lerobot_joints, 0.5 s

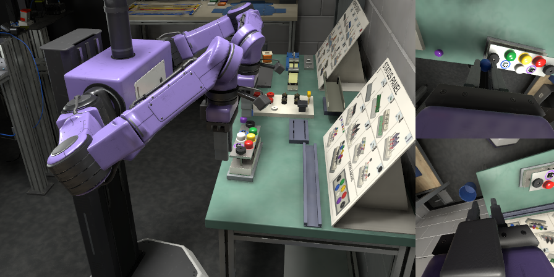R joints 105 63 104 113 -14 -146 -71, 421 -259 182, 0 0 -100, -6 100 0, 28. L joints 113 37 87 115 -32 -113 -60, 394 75 119, -1 1 -100, 9 -100 -1, 23. Torso joints 657. Camera 662 -1039 672, -29 82 -49, 95 31 -4
{"right_j1.pos": 104.8, "right_j2.pos": 63.4, "right_j3.pos": 103.7, "right_j4.pos": 113.3, "right_j5.pos": -13.9, "right_j6.pos": -145.7, "right_j7.pos": -71.0, "right_grip.pos": 30, "left_j1.pos": 112.7, "left_j2.pos": 36.6, "left_j3.pos": 86.7, "left_j4.pos": 115.3, "left_j5.pos": -32.0, "left_j6.pos": -112.7, "left_j7.pos": -59.5, "left_grip.pos": 24, "t1.pos": 657.1}

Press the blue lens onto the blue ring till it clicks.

{"right_j1.pos": 104.7, "right_j2.pos": 63.4, "right_j3.pos": 103.8, "right_j4.pos": 113.3, "right_j5.pos": -13.9, "right_j6.pos": -145.6, "right_j7.pos": -71.1, "right_grip.pos": 30, "left_j1.pos": 112.9, "left_j2.pos": 25.9, "left_j3.pos": 86.7, "left_j4.pos": 109.4, "left_j5.pos": -33.0, "left_j6.pos": -109.3, "left_j7.pos": -57.7, "left_grip.pos": 13, "t1.pos": 657.2}
